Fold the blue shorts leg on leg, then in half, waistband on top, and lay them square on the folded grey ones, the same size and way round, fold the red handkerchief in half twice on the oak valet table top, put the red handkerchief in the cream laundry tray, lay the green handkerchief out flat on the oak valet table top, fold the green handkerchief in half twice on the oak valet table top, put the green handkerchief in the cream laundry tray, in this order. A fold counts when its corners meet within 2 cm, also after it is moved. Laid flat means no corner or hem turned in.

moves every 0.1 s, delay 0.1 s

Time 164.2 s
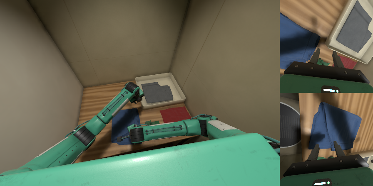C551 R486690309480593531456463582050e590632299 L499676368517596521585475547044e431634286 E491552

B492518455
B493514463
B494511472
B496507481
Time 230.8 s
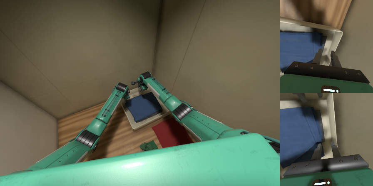C551 R501685408480594527456466583032e560626314 L470686390500592539453465581031e436637281 E491552

R503504492498511504500 L500498499
R504505490498515504500
R506508488497518505500
R508508488496521506500
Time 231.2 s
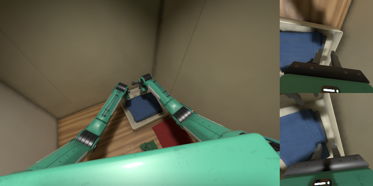C551 R503688405479594528478468592032e561630309 L470686390500592539453465581031e436637281 E491552

R510510486495524507500
R512510485495527508500
R515512483494531508500
R518512482494533508500e504514479
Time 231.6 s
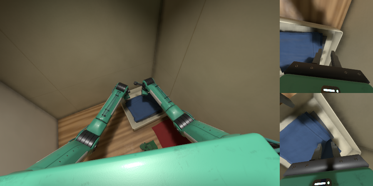C551 R508693399480594529519475595032e562637301 L470686390500592539453465581031e436637281 E491552

R521512481495535509500e506514477
R525512480495537509500e506515474
R528512479495538509500e504514473
R530512479495540509500e505514473
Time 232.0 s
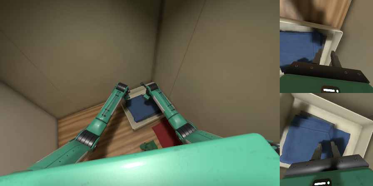C551 R517698392483594531561486578032e565642292 L470686390500592539453465581031e436637281 E491552

R533511478495541509500e505513472
R536511477496541509500e505512471
R538510476497541508500e505510470
R539509475497541507500e506509470
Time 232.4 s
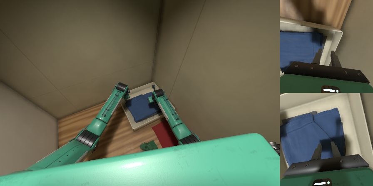C551 R534703382491594533597501523032e568649276 L470686390500592539453465581031e436637281 E491552

R541508474498541507500e506508471
R541507474499539506500e506507471
R541505474500537505500e505505472
R539504475501535504500e504504474
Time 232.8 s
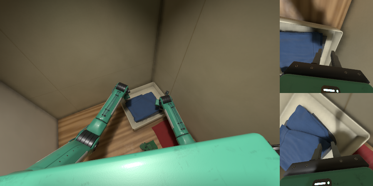C551 R551706371502594533594510466032e571652262 L470686390500592539453465581031e436637281 E491552

R537503475502534504500e504503476
R535501476502531503500e504503478
R533500478502528502500e504502480
R531502478501524502500e505501482
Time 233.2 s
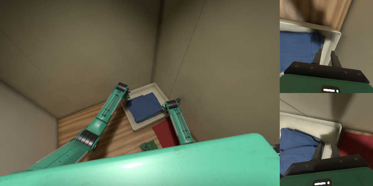C551 R564707363511594534572516433030e572653254 L471686390500592539453465581031e436637281 E491552

R528502479502521501500e504500484
R525501482502517500500e503500487
R520501485501513500500e503500491
R514500491501508500500e503500496
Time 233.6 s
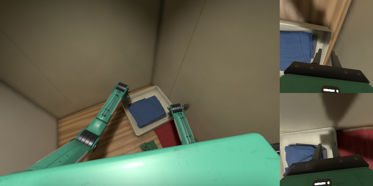C551 R576707356519593532548520414032e574653246 L471686390500592539453465581031e436637282 E491552

R507500495500504500500
R503500498
hold
hold
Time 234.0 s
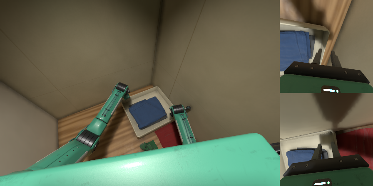C551 R577707354520593531544520412032e574653245 L470686390500592539453465581031e436637282 E491552

hold
L501500498500502500500
L503500497500504502500
L505501495500508503500
L509502493500512505500e503501499
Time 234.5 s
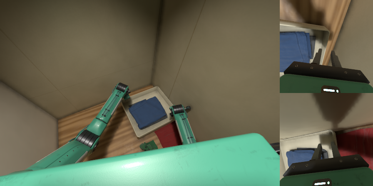C551 R577707354520593531544520412032e574653245 L472687389501592539459464584031e436637281 E491552

L512504491500516506500e504502497
L516505489501520508500e505502497
L518506488501524509500e503502496
L521507486500527510500e504503496
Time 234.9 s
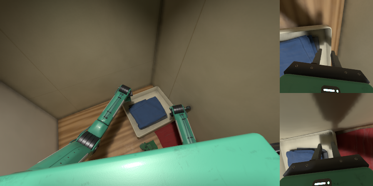C551 R577707354520593531544520412032e574653245 L477689386501592540483461591031e437638280 E491552

L523508483500530511500e504503496
L525509481501533512500e504503494
L526510479501536513500e504504493
L528510477501538514500e505504493
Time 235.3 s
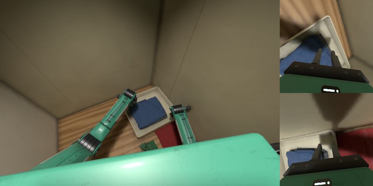C551 R577707354520593531544520412032e574653245 L488693378504592539538463585031e439640276 E491552

L530509475502540514500e505504493
L530510473502541514500e505504492
L530511472502542515500e505505492
L531510471502543515500e506505492
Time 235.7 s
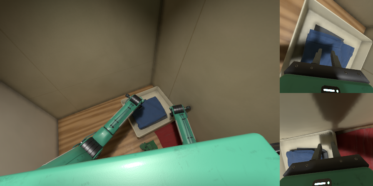C551 R577707354520593531544520412032e574653245 L499697369507592538580472553031e440642274 E491552

L531509469503542514500e506504491
L531509468503542513500e505504491
L529508469503541512500e505503492
L528508469503540512500e505504492
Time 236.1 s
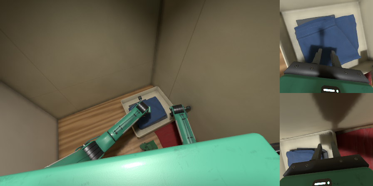C551 R577707354520593531544520412032e574653245 L514702355512593536599492488031e443644269 E491552

L526506470504538511500e505503492
L524506471504535510500e504503493
L522505472504532509500e503503493
L520505474504529508500e503503494
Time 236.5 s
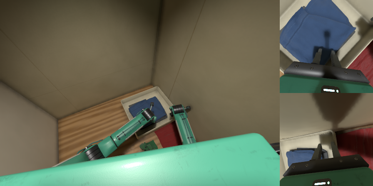C551 R577707355520593531544520412032e574653245 L523705345516593534583506445031e444645266 E491552

L517504476503527507500e503502494
L514503479503523506500e503501495
L511502482503519505500e502501496
L509501486502514503500e502501497
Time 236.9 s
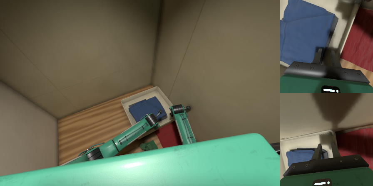C551 R577707355520593531544520412032e574653245 L530707335519593532556517419031e445646263 E491552

L506501490501510502500e501501499
L503500494501506501500e501500500
hold
hold
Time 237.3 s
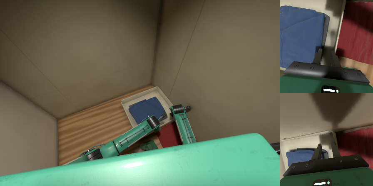C551 R577707354520593531544520412032e574653245 L533707332520593532545520413031e445647262 E491552

L500500498500500500500
hold
R499498499
R498493501 L499495500
R497487503 L498489502
R498483502 L498483502
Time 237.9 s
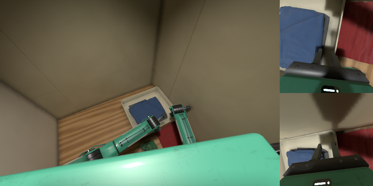C551 R577707355520593531545520413032e574653246 L532707332520593532544520413031e445647262 E491552

R499482499 L498483499
R502486492 L502487493
R505491487 L505493487
R508496483 L508496483
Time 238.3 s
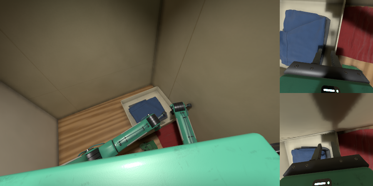C551 R577700355520593531545520413032e574653245 L533701332520593532545520413031e444647263 E491552

R508498483 L508498483
R508499483 L508499483
R507500483 L507500483
R507501483 L507501483
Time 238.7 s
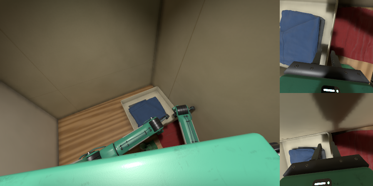C551 R581699347520593531545520413032e576652237 L536700325520593532545520413031e446648259 E491552

R507503483e508498485 L507502483
R507505485 L507505484
R506508486 L506507486
R504511490 L504512490
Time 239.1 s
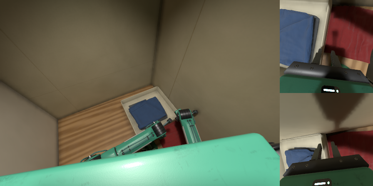C551 R584701342520593531545520413032e579652233 L539701319520593532545520413031e447649256 E491552

R502515494 L502515494
R500517497 L501517496
R499516499 L500516498
R499510499 L499510498
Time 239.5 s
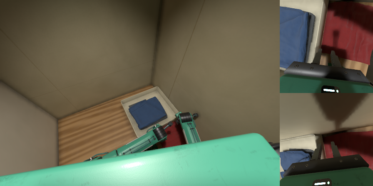C551 R585707339520593531545520413032e579651230 L541707317520593532545520413031e449649254 E491552

L499503499
hold
hold
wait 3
R499499500
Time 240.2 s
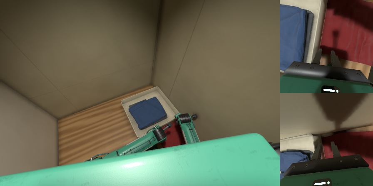C551 R585710339520593531545520413032e578651230 L541710316520593532545520413031e449650253 E491552

hold
hold
hold
R497499501 L498499501
R496499504 L497500504
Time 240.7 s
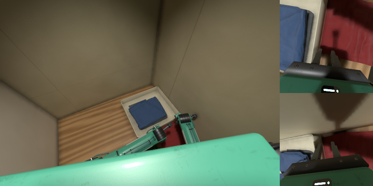C551 R585710339520593531545520413032e578651230 L541710316520593532545520413031e449650254 E491552

R495499506 L495500507
R495499507 L494499508
R493499509 L493499508
R492499510 L493500509
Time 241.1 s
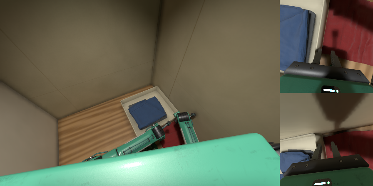C551 R583710342520593531545520413032e577652233 L539710320520593532545520413031e448649255 E491552

R492499510 L493500510
R493499510 L493499510
R494499510 L493499510
R494499510 L493499510
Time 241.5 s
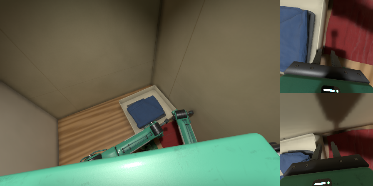C551 R580710348520593531545520413032e575653239 L536710324520593531545520413031e447648258 E491552

R493499510 L493500510
R493499510e499500511 L493500510
R493499509 L492500510
R494499510 L492500510
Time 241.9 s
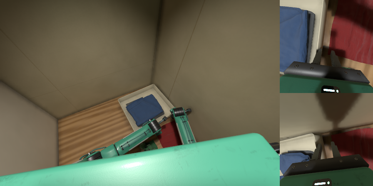C551 R578710351520593531545520413032e574653242 L534710328521593531545520413031e446648259 E491552

R493499510 L492500511
R493499509 L493500510
R494499508 L493500509
R495499507 L494500507
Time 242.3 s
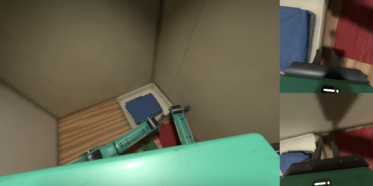C551 R576710356520593531545520413032e572653246 L532710332520593532545520413031e445647262 E491552

R495499506 L495500506
R496498504 L496500505
hold
R499499500
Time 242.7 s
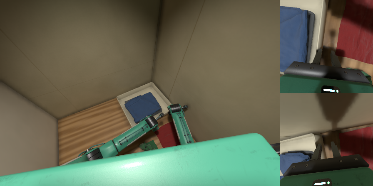C551 R574710358520593531545520413032e571653249 L530710335520593532545520413031e445647263 E491552

hold
hold
R503499494499500499500 L501500496
R507500489498500498504 L503501492499500500505
R511502484497500498500 L505502489
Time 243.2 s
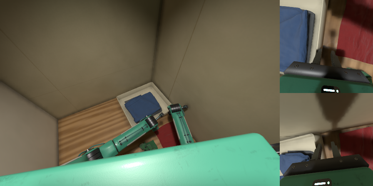C551 R575710358520593531545519413032e571653249 L530711335520593532545520413031e445647263 E491552

R513505482496500498506 L506503487499500499506
R514509482495500497500 L508507485498500499500
R513513484493500496500 L508511485497500499500
R510515488493500496500 L507515488498500499500
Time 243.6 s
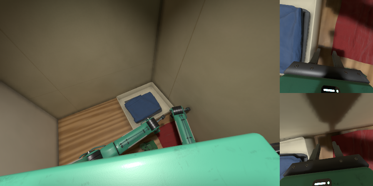C551 R581713350524594524545511412042e574653245 L533713329521593529545517412042e447648260 E491552

R507516492493500496500 L506515492498500499500
R503514495495500497500 L504512495
R501510497497500498500 L502509497499500499500
R500505498 L500505498
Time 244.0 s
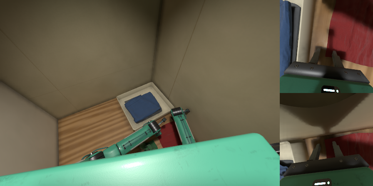C551 R584720347529595516546501411042e574653248 L536719326522594527545514412042e450648259 E491552

hold
hold
hold
L500500499
R499500499 L500501499
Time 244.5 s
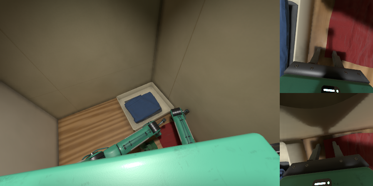C551 R584721347529594515546500411042e574653248 L536720326523594526545514412042e450648259 E491552

R499502499 L499502499
R499503499e503500503 L499503499
R499502499 L499503499
R500502499 L500502499
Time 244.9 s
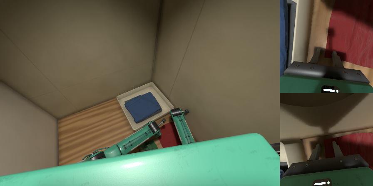C551 R584722347529594515546500411042e575653248 L536722326522594526545514412042e450648259 E491552

R500502499 L499502499
R499498499 L499499499
R499497499
hold
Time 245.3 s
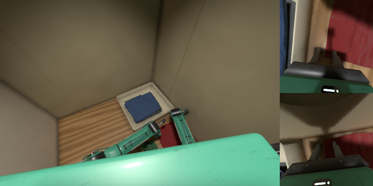C551 R584722347529594515546501411042e575653248 L536722326523594526545514412042e450648259 E491552

hold
hold
hold
R500499499499500500500 L500500498498500499500
R500500500 L501501497496500497500
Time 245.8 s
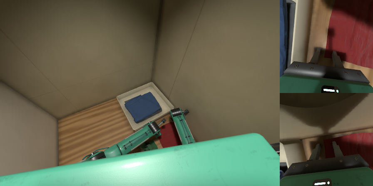C551 R584722347529595515546500411042e575653248 L536722326523594526545513412042e450648259 E491552

L502501496495500497500
R499500499 L502501495495500497500
R499500499 L502501494495500497500
L501501495495500497500
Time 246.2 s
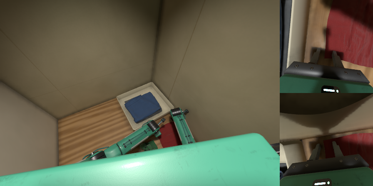C551 R584723347529595514546500411042e575653249 L537723324527594518546504411042e451647260 E491552

R499500499 L500501496496500498500
hold
hold
hold
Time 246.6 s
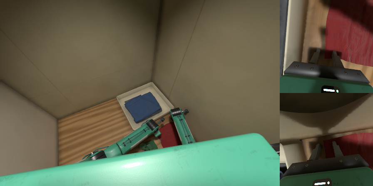C551 R584723347529595514546500411042e575653249 L537723324529595515546500411042e451647260 E491552

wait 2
R500500497499501499494 L500501498499500500495
R500501496498501499490 L500501497498500499490
R500501496498500499500 L500501496498500499500
R500501496497500499496 L500501497498500499496
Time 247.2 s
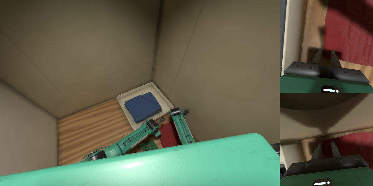C551 R584723347530595513545498411032e574653250 L538723323530595513546498411031e451647260 E491552

R501501496497500498500 L501501496497500499500
R501501496498500499495 L500501497498500499496
R501501496498500499500 L501502496498500499500
R502501495499500499495 L501502495499500499495
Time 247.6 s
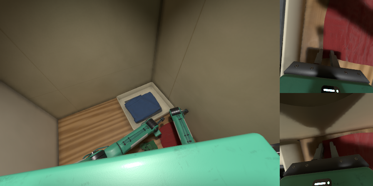C551 R584723346532594510545494411024e575653250 L538723322531594510546494411024e452647260 E491552

R502501494 L501502494
R502501494499500500500 L502502494
R502501495
hold
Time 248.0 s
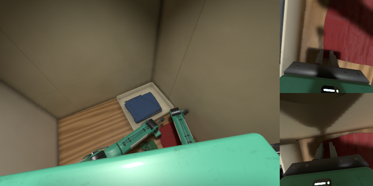C551 R585723345532594510545494411020e575653250 L538723322531594510546495411020e451647260 E491552

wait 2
R501500497499500499504 L501500496498501500504
R502498497498500499520 L501498495497501499520
R502497496499500500500 L502497495
R503496496500500500516 L502497495500500500516
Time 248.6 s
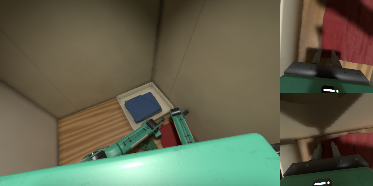C551 R585723345532594508545492411040e575653250 L538723321532594508545492411040e451647260 E491552

R502497494502500500500 L502497494502500501500
R501499494503500501500 L501500494503500501500
R500502496 L500502496503500501500
R500504498502500501500 L500503498502500501500
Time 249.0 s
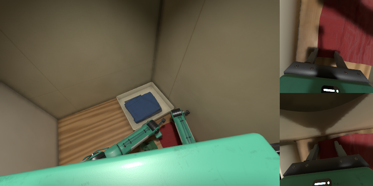C551 R586722343531594510545495411056e576653246 L539722319531595510545494411056e451648258 E491552

R500504500 L500504499
R500504499 L499504499
L499504499
R500504499499500500494 L499504499499500500494
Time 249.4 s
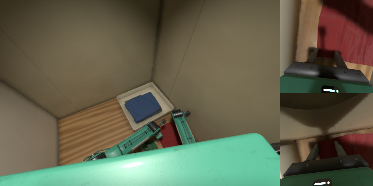C551 R586723343530594513545497411056e576653246 L540723320530595512545497411056e452648259 E491552

R500504498 L500504498
R501504496499500500495 L501504496499500500494
R502504494 L501504495
R502504493498500499495 L501504494498500500495
